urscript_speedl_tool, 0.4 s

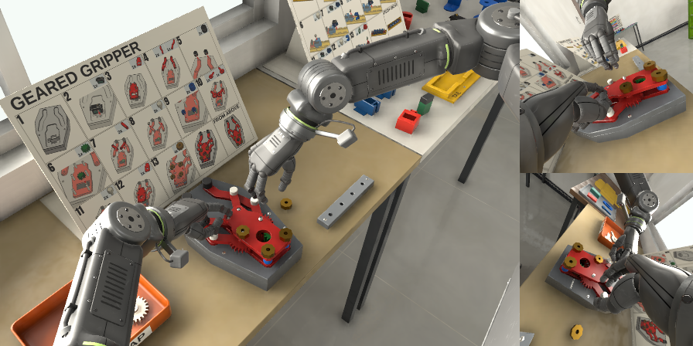R 29 601 535, 0 100 0, -85 0 -52, 28, tips 12 19 105, 20 59 106, 5 59 106, -8 34 56, -18 33 50. L -76 647 468, 33 94 9, -39 23 -89, 0, tips 28 -65 79, 25 -93 102, 5 -34 54, -8 -31 50, -19 -31 46. Base. Camera 701, 1 72 69, 100 -1 0

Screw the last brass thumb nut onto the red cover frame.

speedl(in_tool([-0.036, -0.054, 0.048, 0.00, 0.00, 1.10]), a=5) # right
rq_move(167) # right
set_thumb([0.000, 0.000, 0.000]) # right
set_index([0.000, 0.000, 0.000]) # right
set_middle([0.000, 0.000, 0.000]) # right
set_ring([0.000, 0.000, 0.000]) # right
set_little([0.000, 0.000, 0.000]) # right
speedl(in_tool([0.000, 0.000, 0.000, 0.00, 0.00, 0.00]), a=5) # left
rq_move(255) # left
set_thumb([0.000, 0.000, 0.000]) # left
set_index([0.000, 0.000, 0.000]) # left
set_middle([0.000, 0.000, 0.000]) # left
set_ring([0.000, 0.000, 0.000]) # left
set_little([0.000, 0.000, 0.000]) # left
set_base([0.000, 0.000, 0.000])
